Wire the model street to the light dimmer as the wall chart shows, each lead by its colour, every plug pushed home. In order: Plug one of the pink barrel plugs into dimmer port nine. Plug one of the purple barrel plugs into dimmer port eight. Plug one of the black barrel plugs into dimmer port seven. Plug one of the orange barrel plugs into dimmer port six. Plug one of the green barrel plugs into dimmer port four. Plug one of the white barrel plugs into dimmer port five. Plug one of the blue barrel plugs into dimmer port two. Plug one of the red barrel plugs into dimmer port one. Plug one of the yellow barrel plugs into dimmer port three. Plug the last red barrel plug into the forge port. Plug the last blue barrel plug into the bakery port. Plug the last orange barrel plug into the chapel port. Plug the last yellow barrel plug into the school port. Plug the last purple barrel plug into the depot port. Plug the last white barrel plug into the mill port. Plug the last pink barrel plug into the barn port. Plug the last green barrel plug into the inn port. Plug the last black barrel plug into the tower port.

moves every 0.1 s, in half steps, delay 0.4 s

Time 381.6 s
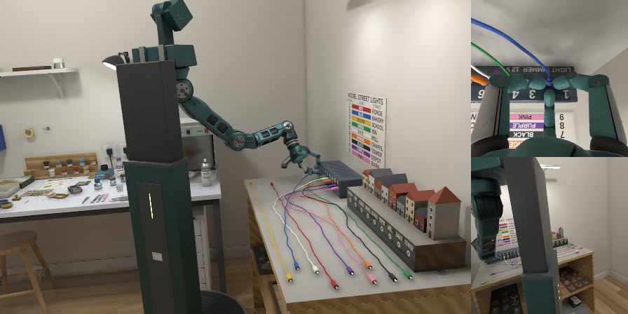C514 R586629689563578506530469590015t500484636i514508637m487508636e494585676

R444500488498446499500
R445500486498446499500
R445500486499448502500
R444502488499448502500
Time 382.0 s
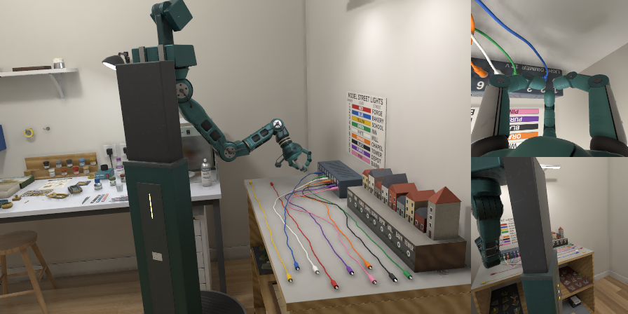C514 R574625687557579524502470595015t500484636i514508637m487508636e483595669

R444502488499446502500
R446502489499448502500
R446502489499448502500
R446504489499448502500
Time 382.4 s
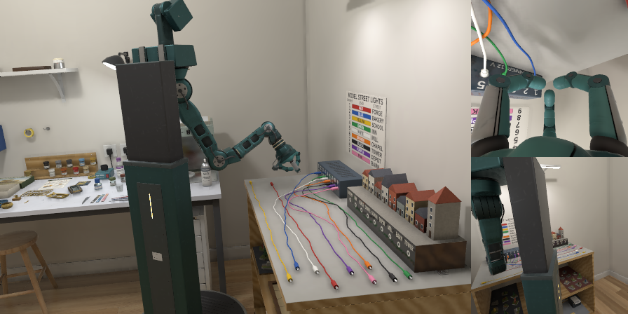C514 R562625685543579543465471589015t500484636i514508637m487508636e473602661

R447504490499448502500
R450502490499450502500
R457502490499456502500
R465502493499466502500
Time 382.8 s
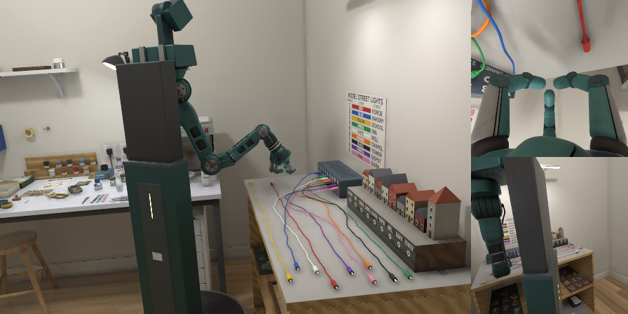C514 R549626683523580556434471569015t500484636i514508637m487508636e466604656

R478502496499478502500
R488502499
R498500499
R500500500500500500500
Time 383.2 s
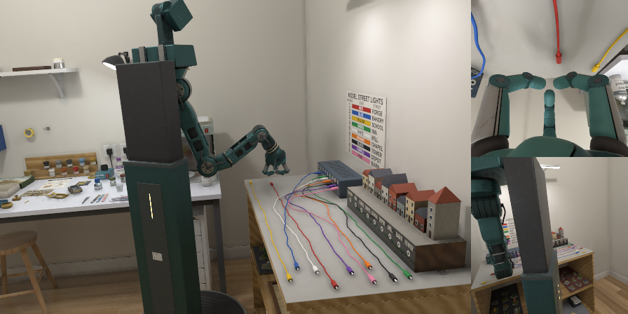C514 R538626681501581559413471541015t500484636i514508637m487508636e464605653

hold
R500506503
R499518504
R500534507
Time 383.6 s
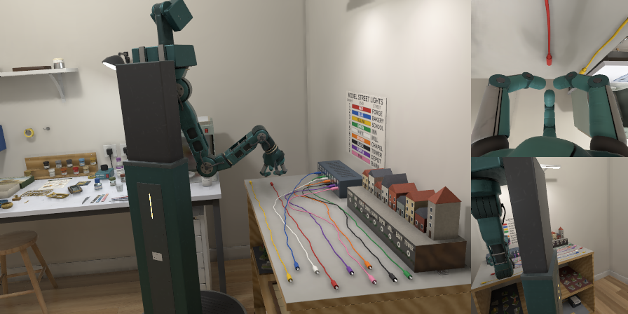C514 R535627680495581559410471532015t500484636i514508637m487508636e464605653

R501546508
R501550508
R498544506
R499534502
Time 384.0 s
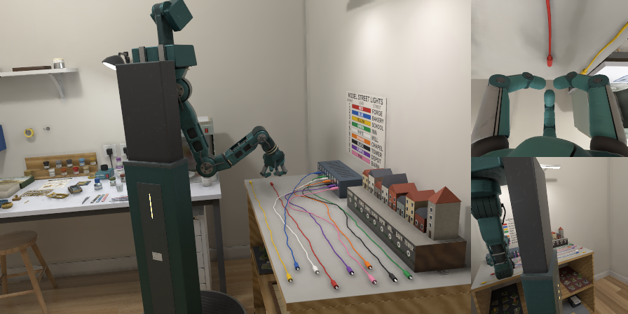C514 R535628680495581559410471532015t500484636i514508637m487508636e463605653

R500528500
R500520500
hold
R502510501t500505500i497498501m504498500
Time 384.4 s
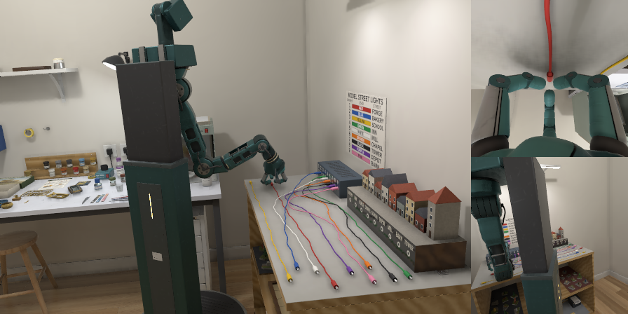C514 R535638682494581559410470532015t500484636i514508637m487508636e459606653

hold
Rt500505500i497498501m504497500
Rt500505500i496498501m502499500
Rt500499500i499499500m501500500
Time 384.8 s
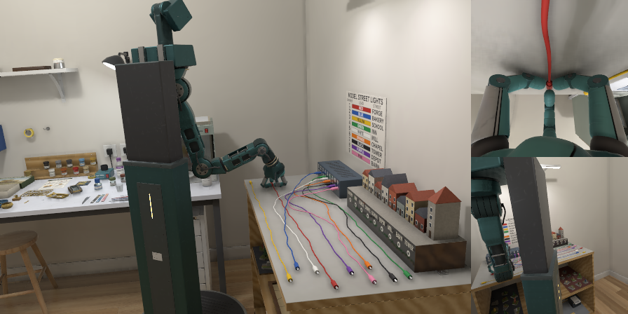C514 R535641682495581559410471532014t500484636i512507635m487508636e458606653

Rt500503497i496497497m505497497
Ri496498496
hold
Rt500504497i495497496
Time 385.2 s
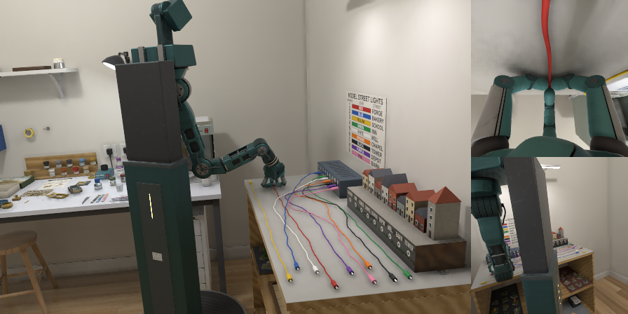C514 R535641682495581558410471533007t500489637i510506637m489506637e459606653

hold
Rt500505496i494496495
hold
Rt500506495i493495494m503498499
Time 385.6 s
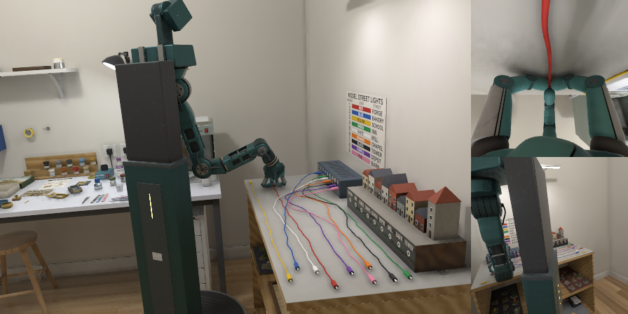C514 R535641682495581558410471533006t500489637i510506636m491505635e459606653

R500500503t500507495i492495493
R500484503
R505460504501504498500t500507495i491495493m506496496
R512438504501514498500t500506496i492495494m505497497
R521440508501528498500
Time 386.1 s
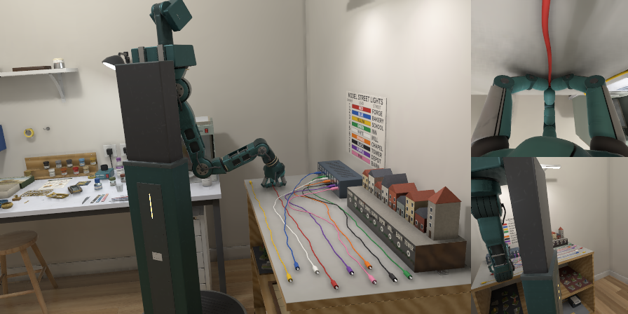C514 R535641682494581558410470533004t500489637i510506636m492504634e459606653

R535460514501542498500
R544478518503550500500t500507496i491495494m505497497
R546486519503554500500t500507495i491495493m506497496
R546490519501554498500t500508494i489494492m507496495
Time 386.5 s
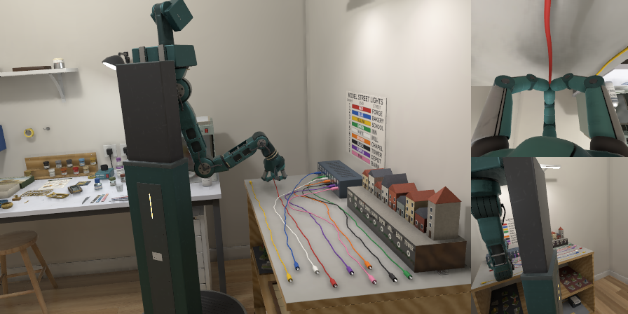C514 R537632683500581559413471539001t500490636i509505636m494503633e460606653

R544492518501554498500t500509494i488493491m508495494
R543494520501554498500t500510493i487493490m509495493
R544496521501554498500t500509494i488493491m508496495
R544500521501554498500t500510492i487493489m509495493
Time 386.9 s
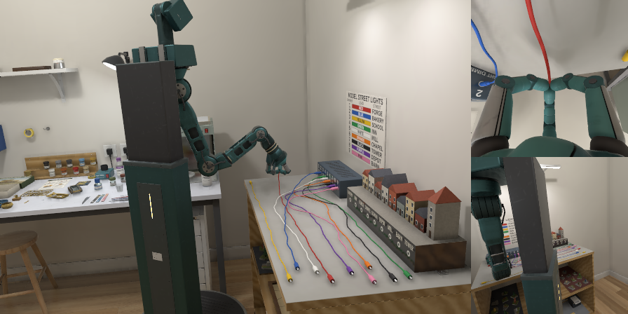C514 R547627686522580556433471568001t500490636i509505636m494503633e463605656

R546502519501554498500
R546502519501554498500
R544504521501554498500
R547506521503552500500
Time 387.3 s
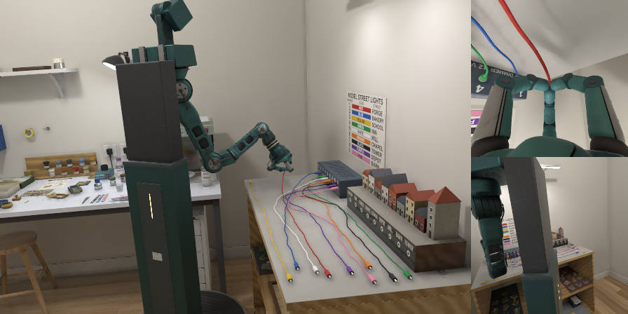C514 R557626690543579543465470589001t500490637i509505637m495503634e468603662

R549508522503552500500
R551512519501546498500
R552518514501534498500
R548520509501520498500
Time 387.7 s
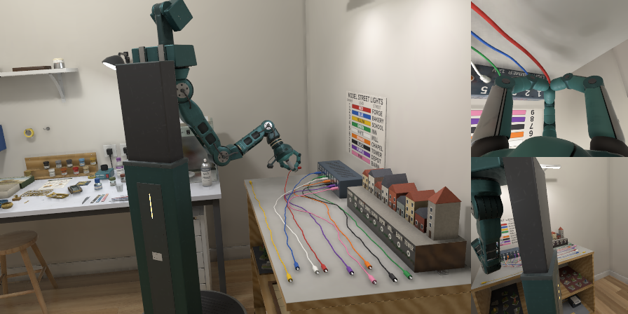C514 R567627694558578523502470595001t500490637i509505637m495503634e476599670

R538520503500510500500
R523514500
R509506502
Rt500509494i489493491m507496495
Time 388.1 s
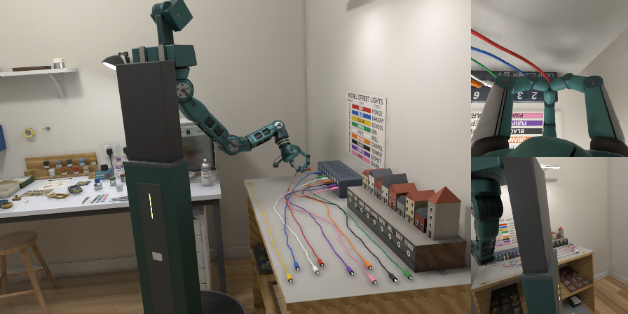C514 R578631697563578506530469590001t500490637i509505636m495503634e488589678

Rt500508495i490495493m506497496
R500500500
hold
R503500500
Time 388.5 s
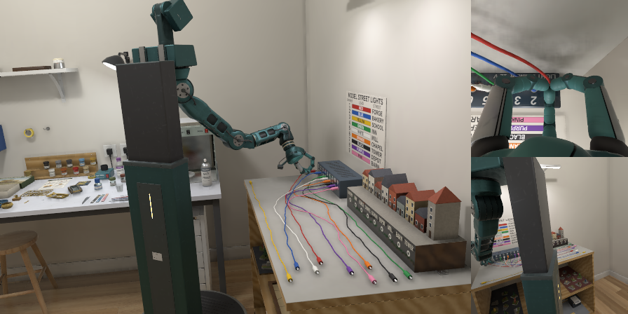C514 R583633698563578504533469589001t500490637i509505636m495503634e494584681

R508500499
R513502500
R514502501
R516498502
R517496500
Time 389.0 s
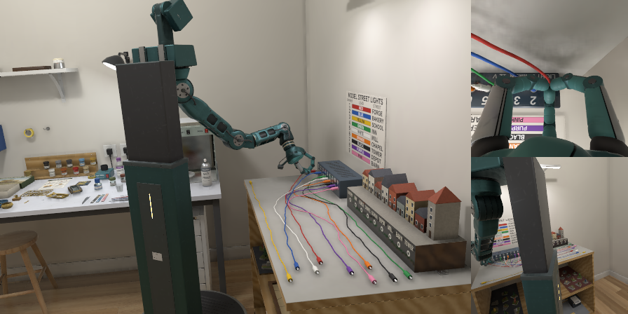C514 R583633698563578504532469589001t500490637i509505637m495503634e494583681

R522496501t500509494i489494491m507496495
R529494502t500510493i488493490m508495494
R530496500t500511492i486492489m509495493
R527496501
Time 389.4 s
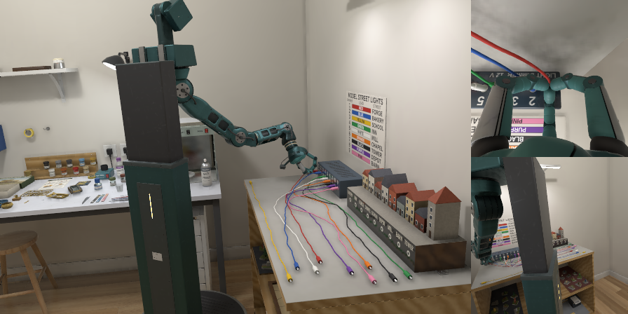C514 R586633698562578504533469589001t500490637i509505637m495503634e496581681

R514498501
R504498501
R500500500
R496500499
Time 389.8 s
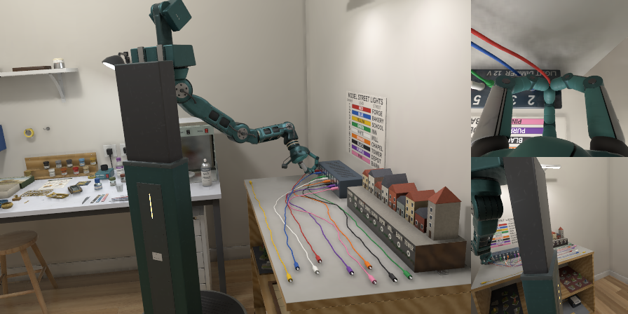C514 R588633698562579504533470589001t500490637i509505637m495503633e500577682

R494500498
Rt500510493i488493490m508495494
R496502499t500509494i489494491m507496495
Rt500510493i488493490m508495494
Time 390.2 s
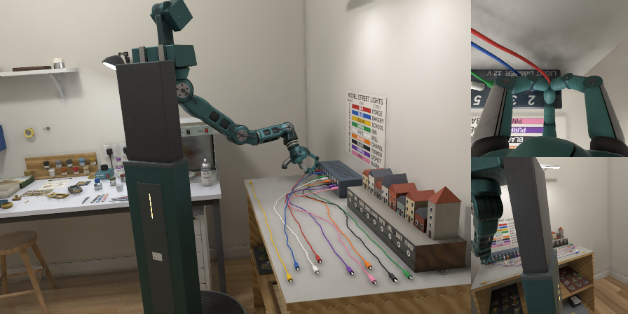C514 R588633698563578504533469589001t500490637i509505637m495503634e498578682

Rt500511492i487492488m509495492
Ri486492488m510494492
hold
Rt500510492i488493489m509495493
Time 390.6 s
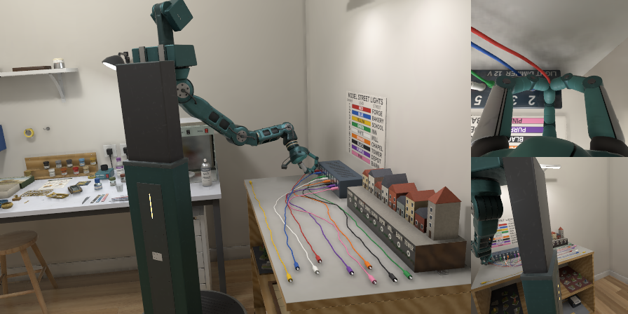C514 R587633698563578504532469589001t500491637i509505637m495503634e498579682

Rt500504496i494497494m502499498
Rt500497499i502501498m495503501
Rt500494499i504503499m492505502
Rt500494499i505503499
Rt500494501
Ri501501500
Rt500497501m498501501
R498492499
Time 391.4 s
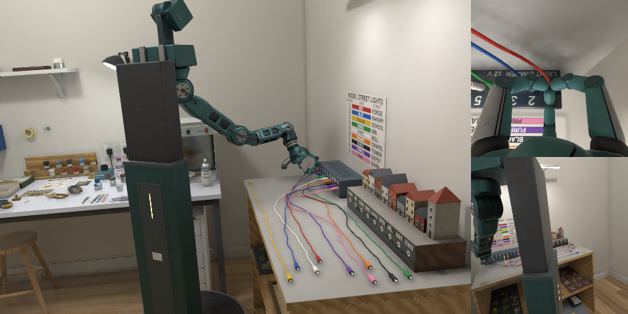C514 R587633698563578504532469589005t500489636i510506636m491505635e498579682

R494478498
R481468498500492500500m498501501
R460464497500480500500t500501500m500500501
R438474493499468502500t500502500m501500500
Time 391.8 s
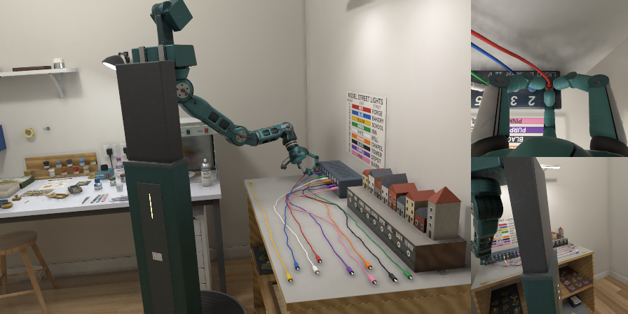C514 R587633698563578504532469589014t500484636i513508636m488507636e497580682

R424488490499456502500
R417498490499450502500
R414500490499446502500
R414500490499446502500
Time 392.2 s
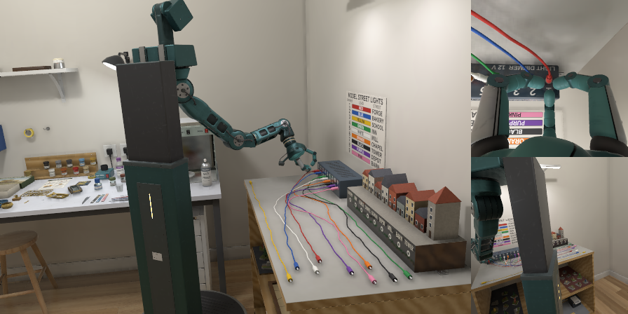C514 R582627697562578509526469591016t500482637i513508636m486508637e492585679

R416500492497446500500
R417500490499448502500
R417502490499446502500
R419502491499446502500
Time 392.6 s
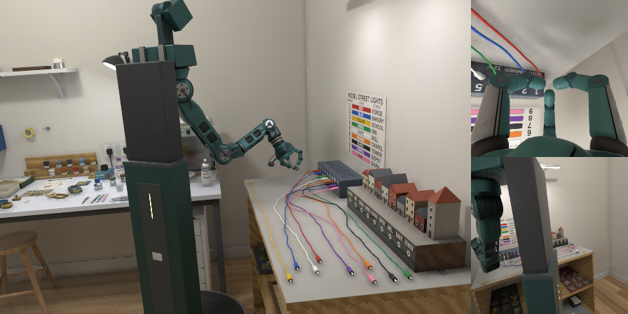C514 R567626696556579526498470595014t500484637i513508636m487508637e476598670

R418502493499446502500
R418502493499448502500
R418504493499448502500
R420504492499448502500
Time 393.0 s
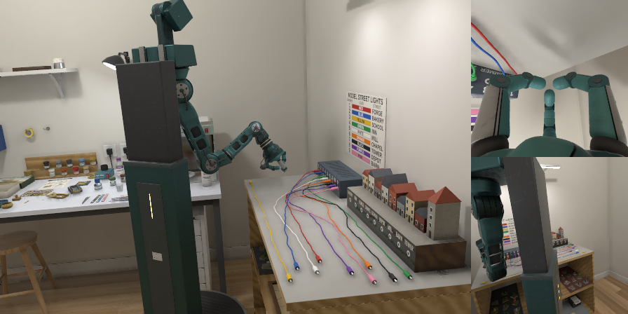C514 R546626694539580547457471585014t500484637i513508636m487508637e462605661

R422504494499450502500
R434502495499456502500
R448502496499464502500
R467502497499478502500
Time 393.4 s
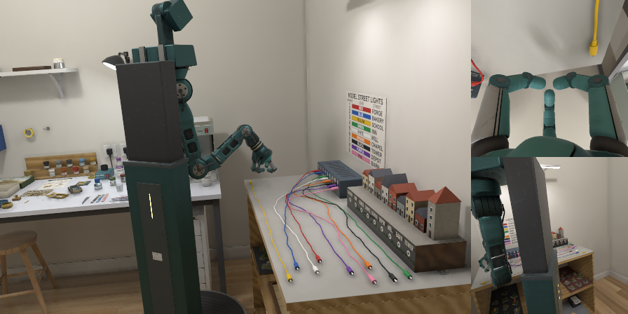C514 R530626693520580556430471566014t500484637i513508636m487508637e450608656

R486502499
R497500500502498501500
hold
hold
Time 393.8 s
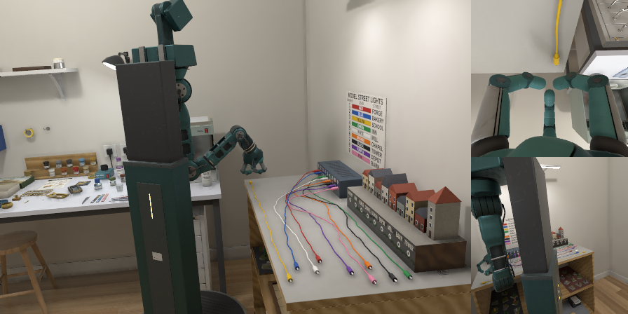C514 R512627692497581558411471536014t500484637i513508636m487508637e443608653

R499512502
R498526503
R499540504
R500548507
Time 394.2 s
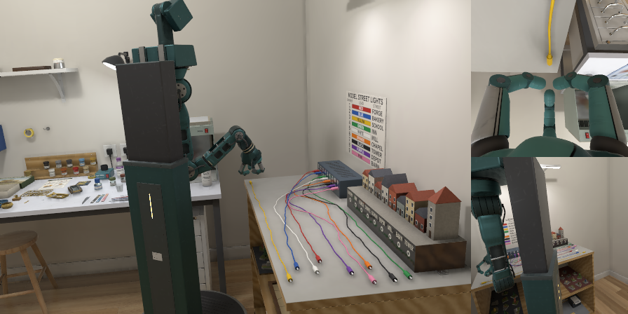C514 R510627692495581559410471532014t500484637i513508636m487508637e442608653

R499548504
R499540502
R500530500500500500500
R500522500
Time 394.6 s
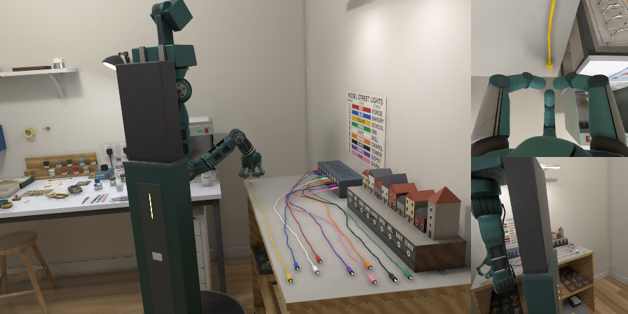C514 R510632692494581559410470532014t500484637i513508636m487508637e439609653

R500514500
hold
hold
Rt500504501i496498501m505497500
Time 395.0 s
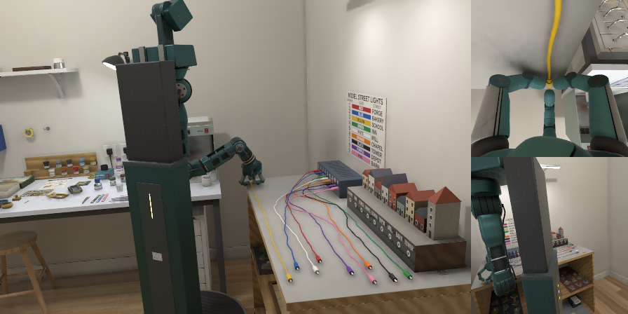C514 R510641693494581559410470532014t500484637i513508636m487508637e436608652

hold
hold
Rt500505500i495497500m500500499
Rt500505500
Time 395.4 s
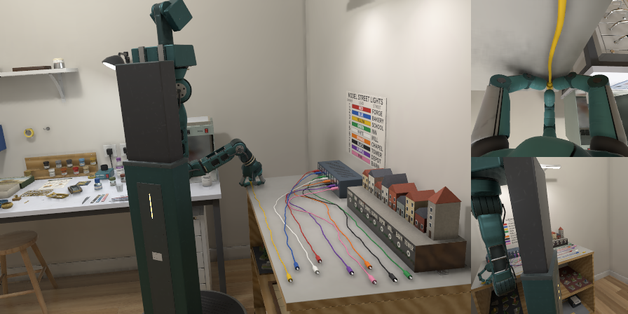C514 R510642693495581559410471532013t500486636i513508636m487508637e435608652

Rt500501499i499499499m502499499
Rt500504496i494496495m507496497
Rt500505495i493496494m508495496
Ri492495494
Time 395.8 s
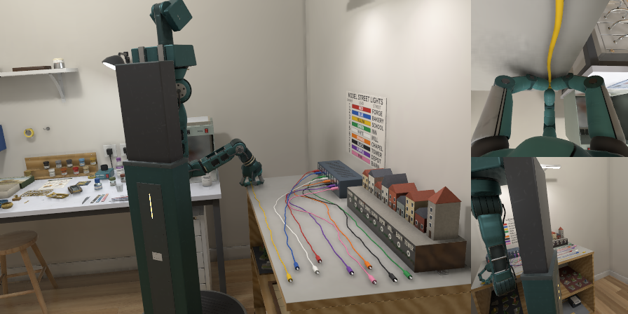C514 R510642693494581559410471532006t500490637i510506638m488507637e435608652

Rt500506496i491495494m508496497
Rt500507495i491495493m507496497
Ri490494493m505497497
hold
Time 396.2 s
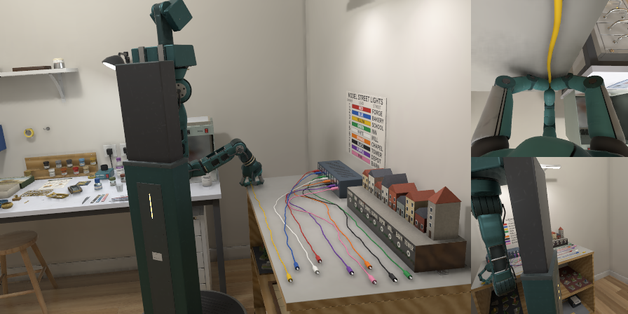C514 R510642693494581559410470532004t500490637i510506637m491505635e436608652

R502496501t500508494i489494491m506497496
R502482501
R507458500501504498500t500509493i487493490m507496495
R518436496501514498500t500508494i489494491m505497496
R539440492501526498500
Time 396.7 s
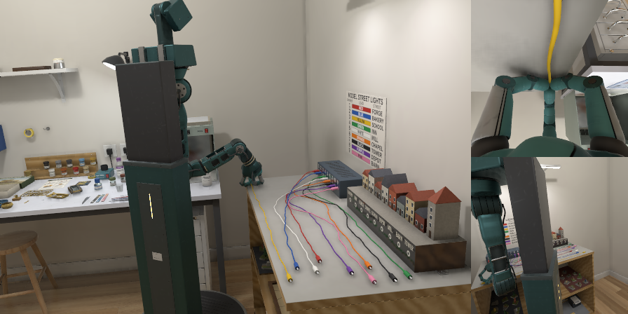C514 R510642693494581558410470532001t500490637i509505637m494503634e436608652

R560462487500542500500i489493491m506497496
R571480486502552501500t500509493i487493490m507496495
R575488487503554500500t500509494i489493491m506497496
R575492487501554498500t500510493i487493490m507496495
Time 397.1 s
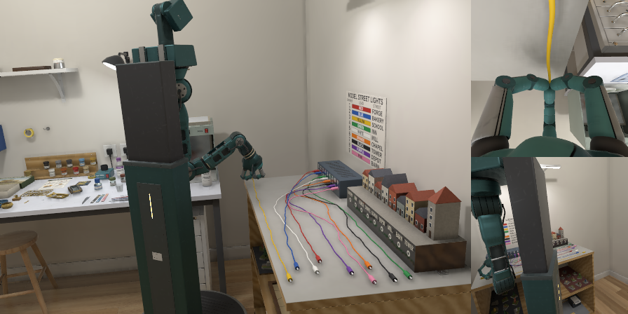C514 R513632692499581559412471538001t500490637i509505637m495503634e439609653

R576492485500554497500t500511492i486492488m508495493
R576494485501556498500m509495493
R575496487501556498500i485492488
R575498487501554498500
